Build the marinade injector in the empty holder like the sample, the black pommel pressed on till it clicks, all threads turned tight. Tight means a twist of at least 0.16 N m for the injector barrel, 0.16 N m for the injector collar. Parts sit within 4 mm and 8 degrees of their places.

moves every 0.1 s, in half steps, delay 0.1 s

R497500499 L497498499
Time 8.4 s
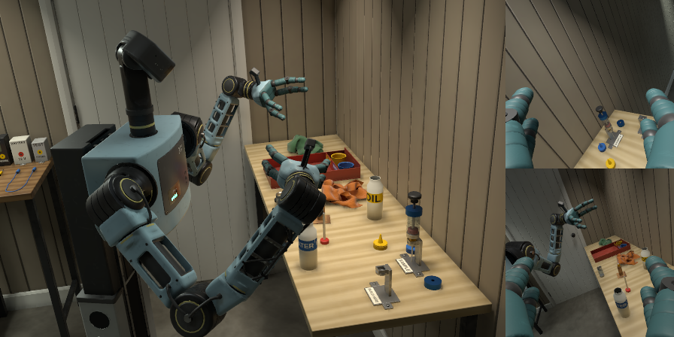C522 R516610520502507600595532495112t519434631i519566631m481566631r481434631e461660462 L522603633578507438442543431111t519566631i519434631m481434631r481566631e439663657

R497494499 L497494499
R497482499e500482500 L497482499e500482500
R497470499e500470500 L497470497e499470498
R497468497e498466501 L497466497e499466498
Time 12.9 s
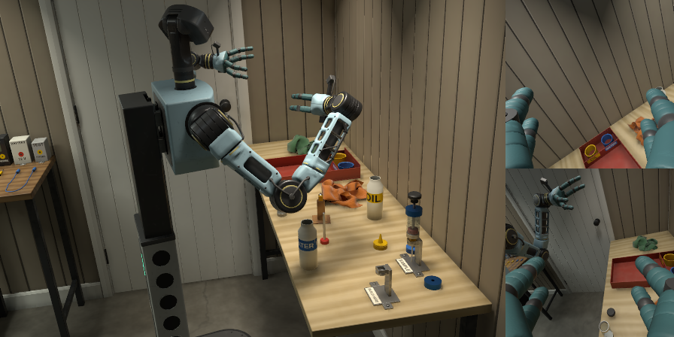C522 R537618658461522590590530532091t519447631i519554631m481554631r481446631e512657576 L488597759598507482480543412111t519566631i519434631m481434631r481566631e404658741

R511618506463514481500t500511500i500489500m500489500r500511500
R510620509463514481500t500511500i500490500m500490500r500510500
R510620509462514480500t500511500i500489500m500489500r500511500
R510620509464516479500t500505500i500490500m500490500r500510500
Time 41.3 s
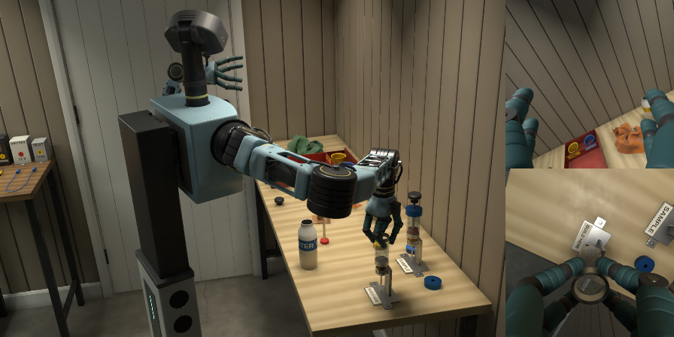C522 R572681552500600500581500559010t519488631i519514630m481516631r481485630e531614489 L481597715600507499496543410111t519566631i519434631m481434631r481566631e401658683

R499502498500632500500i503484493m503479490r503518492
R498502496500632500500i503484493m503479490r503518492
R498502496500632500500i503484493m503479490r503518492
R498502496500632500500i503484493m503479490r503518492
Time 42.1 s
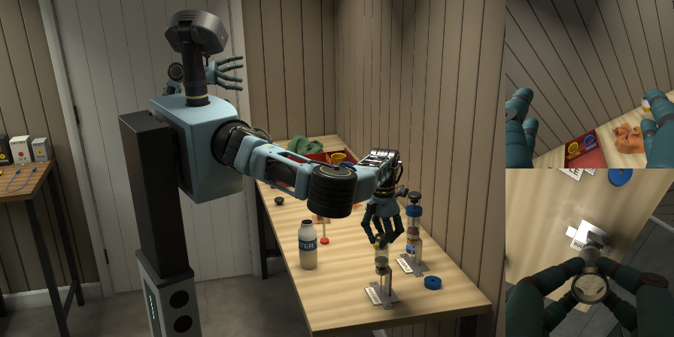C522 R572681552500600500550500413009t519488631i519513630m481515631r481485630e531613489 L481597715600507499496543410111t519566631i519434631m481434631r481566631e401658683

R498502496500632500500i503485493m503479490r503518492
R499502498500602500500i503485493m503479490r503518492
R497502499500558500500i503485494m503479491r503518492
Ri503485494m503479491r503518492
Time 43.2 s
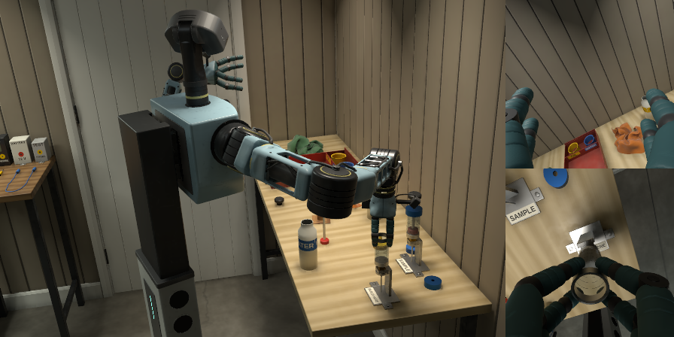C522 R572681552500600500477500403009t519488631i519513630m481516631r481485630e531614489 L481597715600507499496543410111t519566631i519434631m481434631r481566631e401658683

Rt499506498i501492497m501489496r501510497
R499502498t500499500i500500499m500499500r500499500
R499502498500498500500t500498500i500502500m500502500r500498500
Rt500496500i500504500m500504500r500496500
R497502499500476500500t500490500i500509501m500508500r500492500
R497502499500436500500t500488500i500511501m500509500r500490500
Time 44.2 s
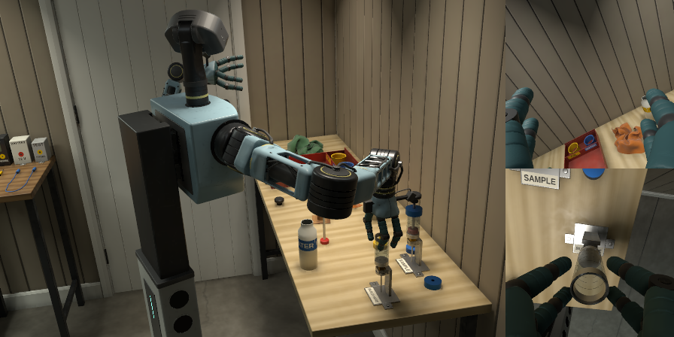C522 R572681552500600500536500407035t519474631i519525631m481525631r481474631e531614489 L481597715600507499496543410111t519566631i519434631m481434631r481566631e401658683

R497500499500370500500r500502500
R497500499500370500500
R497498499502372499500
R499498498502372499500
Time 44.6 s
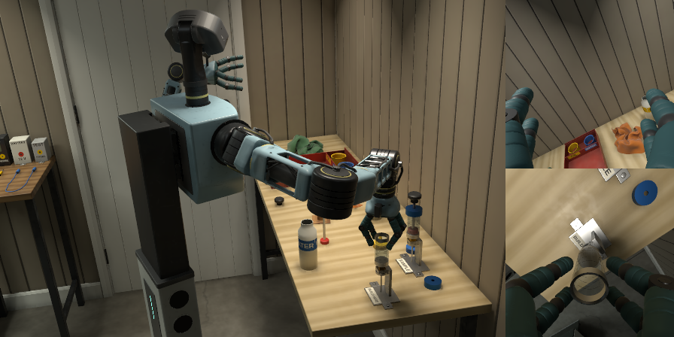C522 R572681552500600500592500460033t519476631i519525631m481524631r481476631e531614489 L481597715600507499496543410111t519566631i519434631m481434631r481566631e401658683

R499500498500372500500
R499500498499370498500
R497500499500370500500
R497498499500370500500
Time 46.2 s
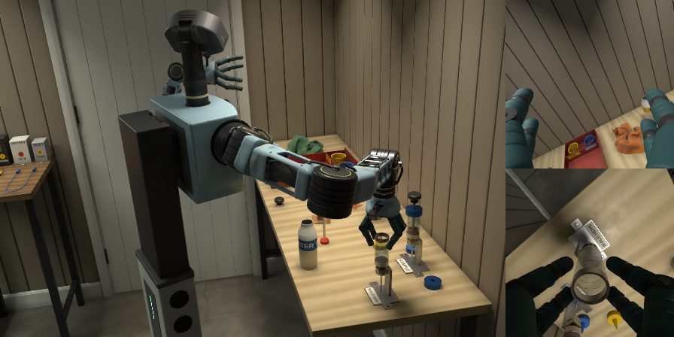C522 R572681552500600500409500541033t519476631i519525631m481524631r481476631e531614489 L481597715600507499496543410111t519566631i519434631m481434631r481566631e401658683

hold
hold
R499498498
hold
Rt500511500i500488500m500488500r500511500
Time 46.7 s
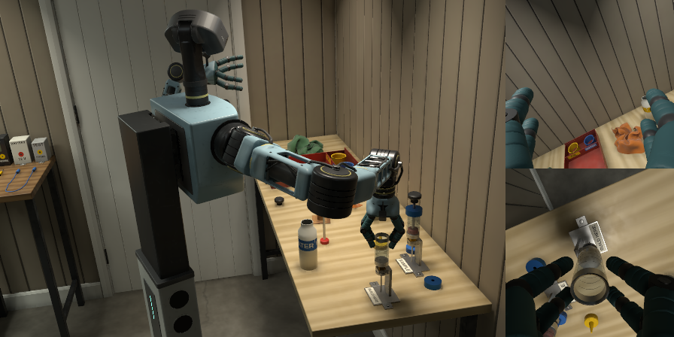C522 R572681552500600500403500523033t519476631i519525631m481524631r481476631e531613489 L481597715600507499496543410111t519566631i519434631m481434631r481566631e401658683

R497498499500502500500
R497500499500526500500t500509500i500491500m500491500r500508500
R497500499500566500500t500502499i500495498m500494497r500505498
R497500499500602500500t500506497i500488495m500486494r500512495
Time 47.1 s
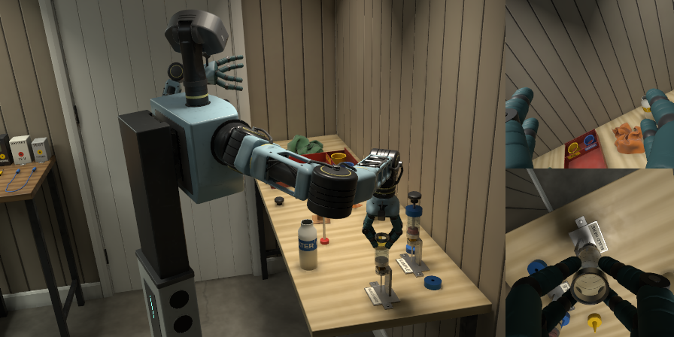C522 R572681552500600500404500526016t519484631i519517632m481517632r481483631e531613489 L481597715600507499496543410111t519566631i519434631m481434631r481566631e401658683

R499500498500620500500t500510494i500482491m500480490r500518491
R499498498500628500500t500510495i500484492m500482492r500517492
R499498498500630500500i500485493
R497498499500630500500t499508497
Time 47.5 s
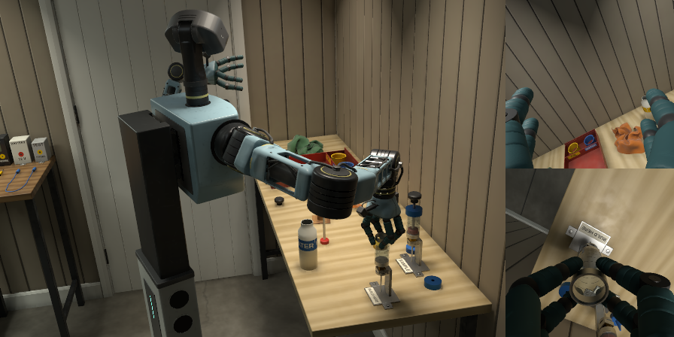C522 R572681552500600500448500586012t519486629i519514630m481514630r481485630e531614489 L481597715600507499496543410111t519566631i519434631m481434631r481566631e401658683

R497498499500630500500m500484493
R497498499500630500500
R497498499500630500500
R497498499500628500500
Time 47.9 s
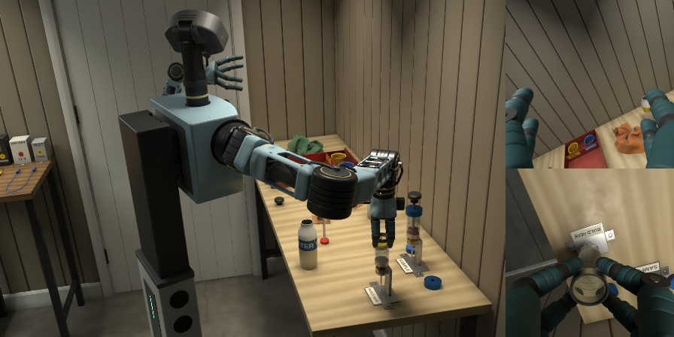C522 R572682552500600500525500597012t519486629i519514630m481514630r481485630e531614489 L481597715600507499496543410111t519566631i519434631m481434631r481566631e401658683

R497498499500628500500
R497498499500630500500
R497498499500630500500
R497498499500630500500
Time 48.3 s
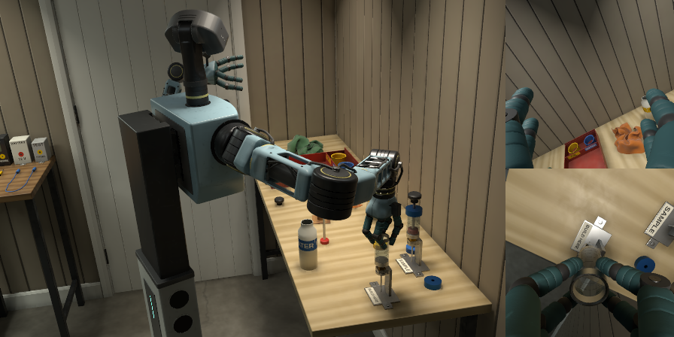C522 R572682552500600500586500551012t519486629i519514630m481514630r481485630e531614489 L481597715600507499496543410111t519566631i519434631m481434631r481566631e401658683

R499498498500630500500
R499498498500630500500
R497498499500630500500
R497498499500628500500
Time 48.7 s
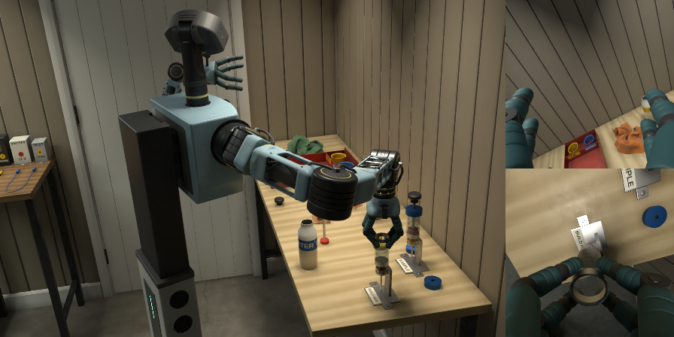C522 R572682552500600500597500475012t519486629i519514630m481514630r481485630e531614489 L481597715600507499496543410111t519566631i519434631m481434631r481566631e401658683

R497498499500628500500e502494499
R497498499499630498500
R497498499499630498500
R497498499500630500500
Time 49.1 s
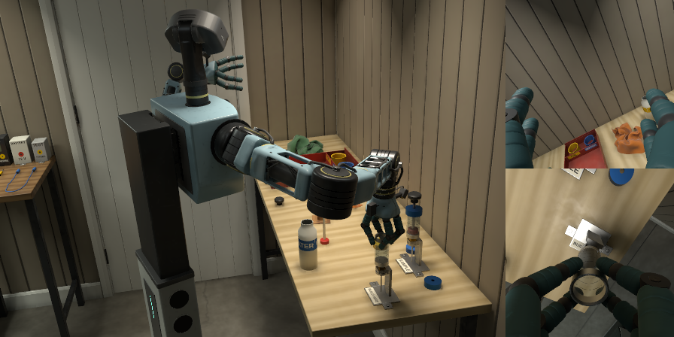C522 R572682552500600500551500414012t519486629i519514630m481514630r481485630e531614489 L481597715600507499496543410111t519566631i519434631m481434631r481566631e401658682

R500498500502630499500
R500498500500606500500
R499498498500564500500
R497498499
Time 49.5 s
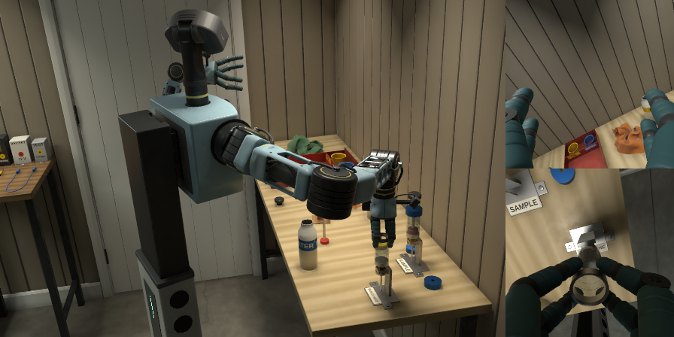C522 R572682552500600500482500402012t519486629i519514630m481514630r481485630e531614489 L481597715600507499496543410111t519566631i519434631m481434631r481566631e401658682

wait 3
Rt500504499i500493497m500492497r500509497
Rt500499500i500499500m500501500r500501500
R499496498499498498500t500498500i500502500m500502500r500498500
R499498498499490498500t500496500i500504500m500504500r500496500
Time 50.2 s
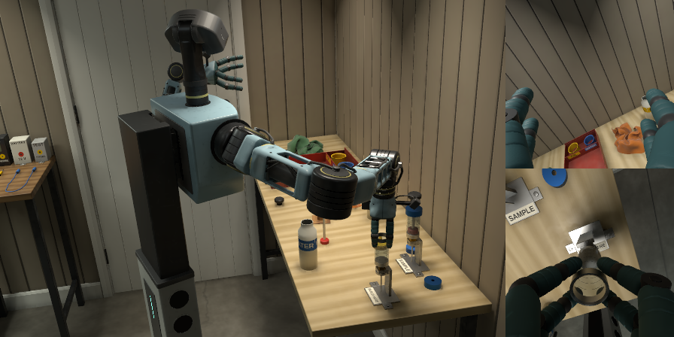C522 R572681552500600500477500403015t519484630i519515630m481516630r481484630e531614489 L481597715600507499496543410111t519566631i519434631m481434631r481566631e401658682

R499498498500454500500t500494500i500507500m500507500r500494500
R497498499500412500500t499492501i500508500m500508500r500493500
R498498501500382500500r500494500
R497500499500368500500t500497501m500503500r500497500
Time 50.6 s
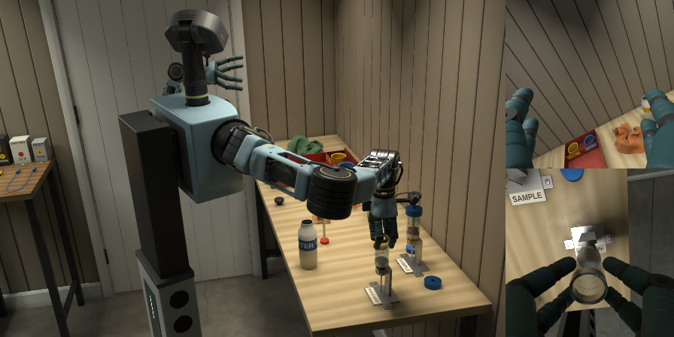C522 R572681552500600500510500400029t519478630i519522630m481522631r481478630e531614489 L481597715600507499496543410111t519566631i519434631m481434631r481566631e401658682

R497500499500366500500i500501501
R497500499500364500500r500500501
R497498499500364500500
R497498499500364500500
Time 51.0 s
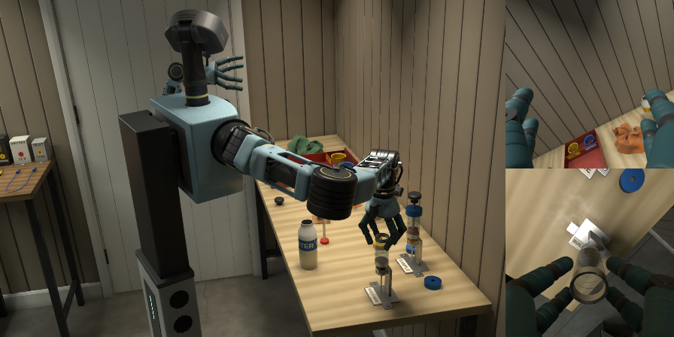C522 R572681552500600500579500439033t519476631i519524631m481524631r481476631e531614489 L481597715600507499496543410111t519566631i519434631m481434631r481566631e401658682

R499498498500364500500
R499500498500364500500
R499500498500364500500
R498500501500364500500
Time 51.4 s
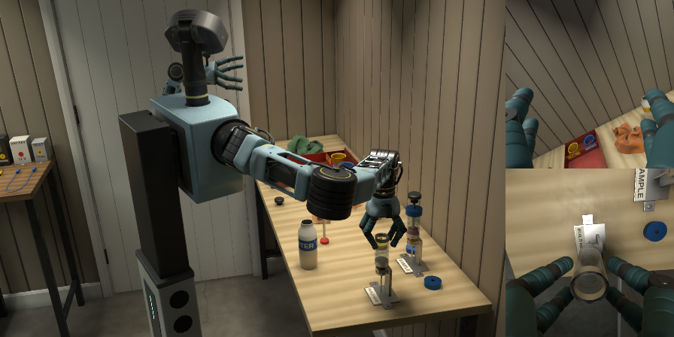C522 R572681552500600500599500517032t519476631i519524631m481524631r481476631e531614489 L481597715600507499496543410111t519566631i519434631m481434631r481566631e401658682

R497498499500364500500
R497498499500364500500e504492498
R497498499500364500500
R500498500500364500500
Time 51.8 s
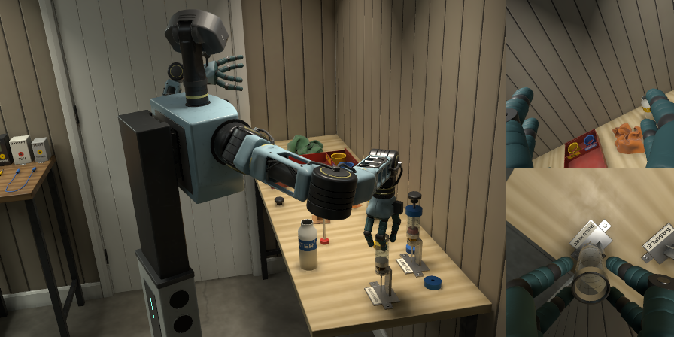C522 R572681552500600500554500584032t519476631i519524631m481524631r481476631e531614489 L481597715600507499496543410111t519566631i519434631m481434631r481566631e401658682

R499500498500364500500
R499500498500366500500
R497500499500366500500
R497498499500364500500
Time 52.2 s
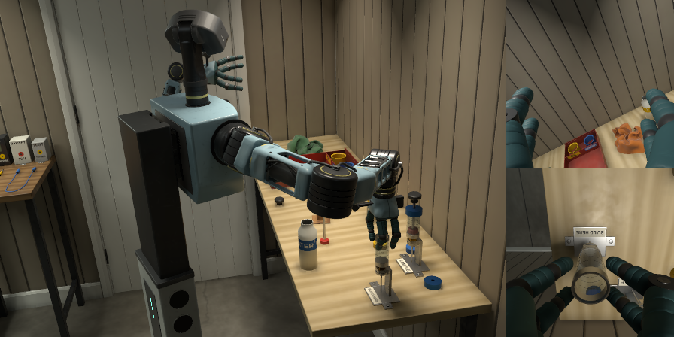C522 R572681552500600500476500597032t519476631i519524631m481524631r481476631e531613489 L481597715600507499496543410111t519566631i519434631m481434631r481566631e401658683

R497498499499364498500
R499498498499372498500
R499500498500410500500
R497500499500454500500
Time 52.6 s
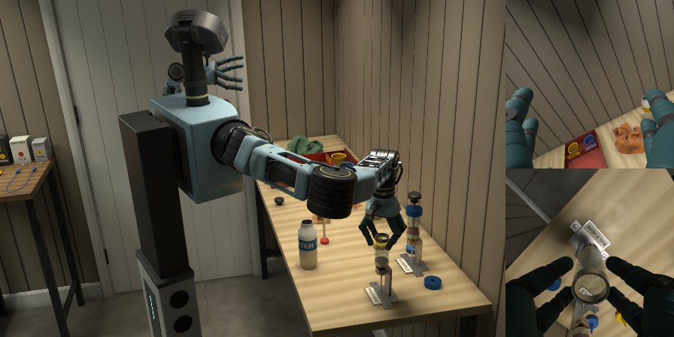C522 R572681552500600500418500557032t519476631i519524631m481524631r481476631e531614489 L481597715600507499496543410111t519566631i519434631m481434631r481566631e401658683

hold
hold
hold
Rt500505501i500493500m500495501r500507500
R500498500500510500500t500512501i500487500m500489501r500513500
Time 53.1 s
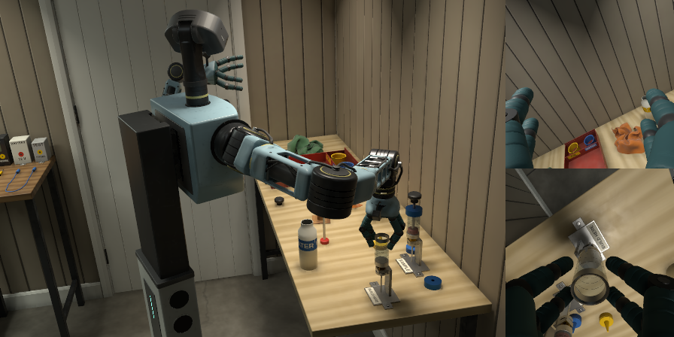C522 R572681552500600500408500540032t519476631i519524631m481524631r481476631e531614489 L481597715600507499496543410111t519566631i519434631m481434631r481566631e401658683

R500498500500546500500t500512500
R497500499500588500500t500507500i500494500m500495500r500506500
R497500499500620500500t499503498i500496498m500495498r500505498
R497500499500632500500t499507497i500488495m500487495r500512495
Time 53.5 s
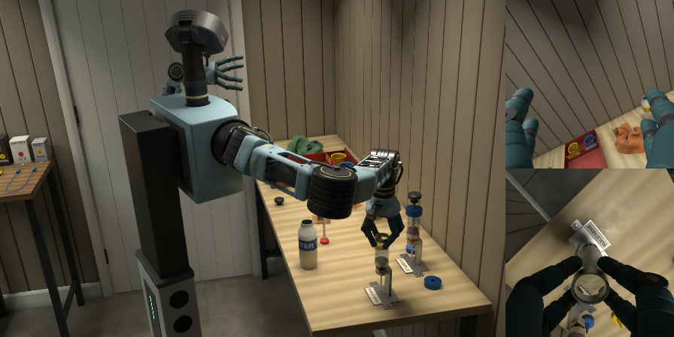C522 R572681552500600500420500560015t519485632i519516632m481518632r481484632e531614489 L481597715600507499496543410111t519566631i519434631m481434631r481566631e401658683

R499500498502636499500t500512494i500481491m500480491r500519491
R499500498502636499500t500513494i500480490m500479490r500521490
R499498498500636500500i500481491m500480491
R497498499500636500500r500519491
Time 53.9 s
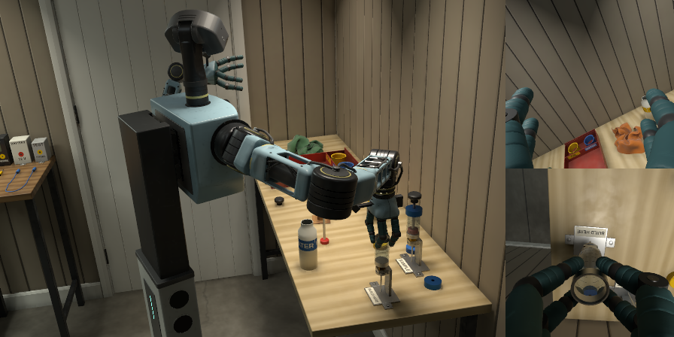C522 R572681552500600500488500599011t519487630i519514631m481516631r481485631e531614489 L481597715600507499496543410111t519566631i519434631m481434631r481566631e401658683

R497498499500636500500
R497498499500636500500
R497498499502636499500
R497498499502636499500
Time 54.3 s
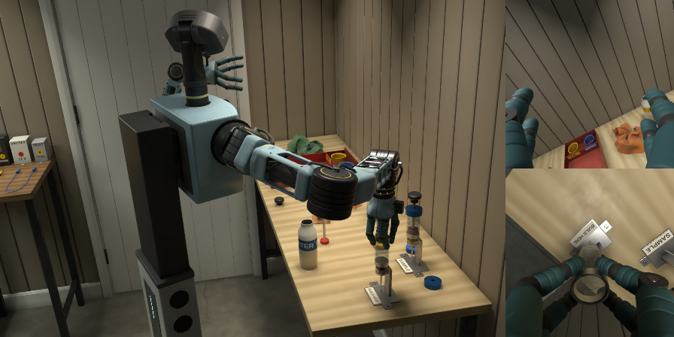C522 R572682552500600500565500576010t519487630i519514631m481516631r481486631e531614489 L481597715600507499496543410111t519566631i519434631m481434631r481566631e401658683

R497498499502636499500
R497498499500636500500e504494500
R498498501500636500500
R500498500500636500500
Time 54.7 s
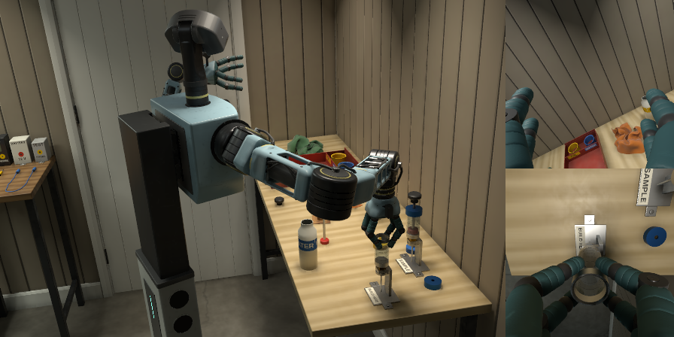C522 R572682552500600500600500504010t519487630i519514631m481516631r481486631e531614489 L481597715600507499496543410111t519566631i519434631m481434631r481566631e401658683

R499498498502636499500
R499498498502636499500
R497498499500636500500
R497498499500636500500
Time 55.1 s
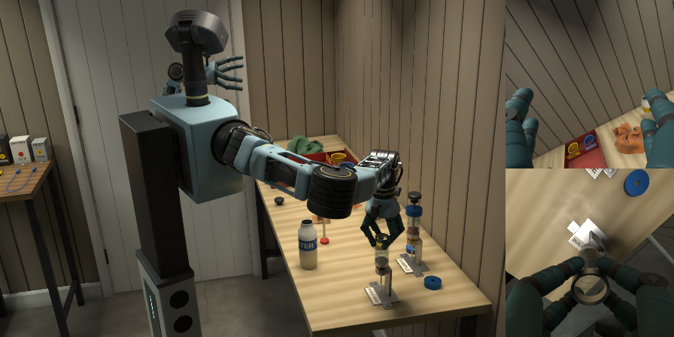C522 R572682552500600500571500429010t519487630i519514631m481516631r481486631e531614489 L481597715600507499496543410111t519566631i519434631m481434631r481566631e401658683

R497498499500636500500
R499498498500628500500
R499498498500590500500
hold
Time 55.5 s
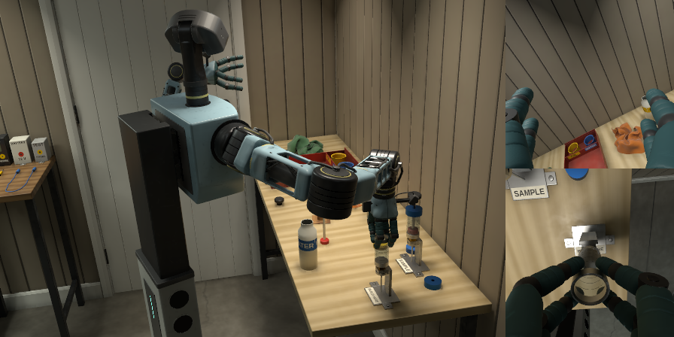C522 R572682552500600500497500400010t519487630i519514631m481516631r481486631e531614489 L481597715600507499496543410111t519566631i519434631m481434631r481566631e401658683

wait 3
Ri500482492m500482492
Rt499506498i500488495m500487495r500512495
Rt499496500i500501499m500499499r500500499
R497498499499490498500t499490501i500509500m500507500r500492500
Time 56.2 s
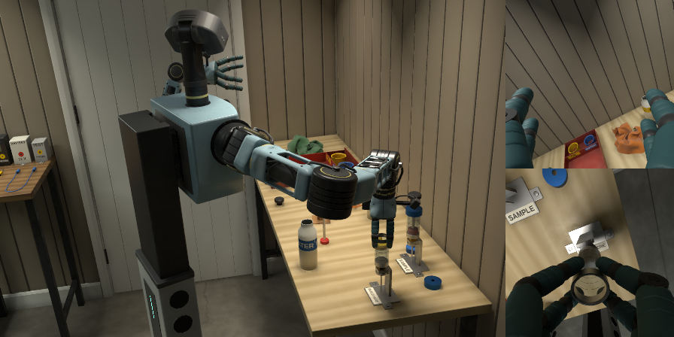C522 R572682552500600500477500403010t519487630i519514631m481516631r481485631e531614489 L481597715600507499496543410111t519566631i519434631m481434631r481566631e401658683

R497498499499454498500t499489500i500511500m500509500r500491500
R497498499500414500500t500490500i500511500m500509500r500491500
R498498501500384500500t500496500i500506500m500505500r500495500
R498498501500372500500i500501500m500501500r500498500
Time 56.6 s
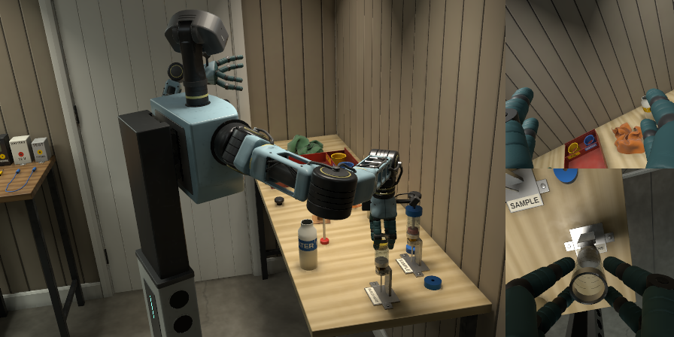C522 R572681552500600500500500400031t518476631i519523631m481523631r481477631e531614489 L481597715600507499496543410111t519566631i519434631m481434631r481566631e401658683

R497500499500368500500t500501500
R497500499500366500500r500501500
R497500499500366500500
R499498498500366500500
